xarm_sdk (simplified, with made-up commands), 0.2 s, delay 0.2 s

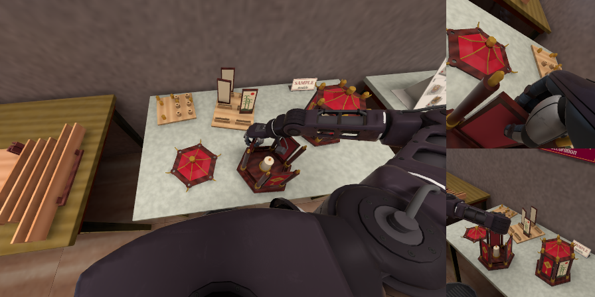R 380 -191 176, 2 -1 -100, 60 80 0, 12, tips 13 25 105, 20 50 106, 6 50 106, -8 35 49, -18 34 45. Base. Camera 113 -17 693, 46 -10 -88, -21 -98 0
arm.set_servo_cartesian([380.0, -191.3, 176.3, 179.9, 1.3, 143.3])
arm.set_gripper_position(131)
arm.move_thumb(13.1, 24.9, 104.9)
arm.move_index(20.2, 50.1, 105.7)
arm.move_middle(5.7, 49.6, 105.9)
arm.move_ring(-8.3, 35.2, 49.5)
arm.move_little(-17.7, 33.9, 44.9)
base.move(0.0, 0.0, 0.0)

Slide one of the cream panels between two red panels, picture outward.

arm.set_servo_cartesian([380.2, -191.3, 176.3, 179.8, 1.4, 143.3])
arm.set_gripper_position(371)
arm.move_thumb(13.0, 15.8, 104.4)
arm.move_index(20.2, 62.9, 105.2)
arm.move_middle(5.7, 63.4, 104.9)
arm.move_ring(-8.3, 35.2, 52.1)
arm.move_little(-17.9, 32.5, 49.0)
base.move(0.1, 0.0, 0.0)
